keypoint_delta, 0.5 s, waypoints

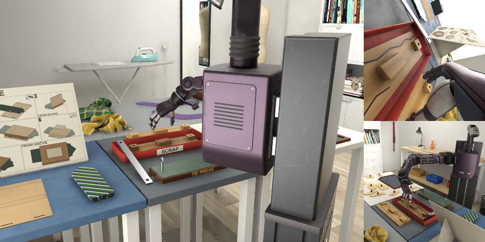R -80 411 1316, -21 91 35, -88 -1 -48, 76, tips 13 -5 104, 20 84 105, 6 84 105, -8 34 56, -18 33 49. Base. Camera 485, 0 29 96, 100 0 0

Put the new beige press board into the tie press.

R494508577493498499502498502t500500500i500500500m500500500r500500499l500499501 B500500500
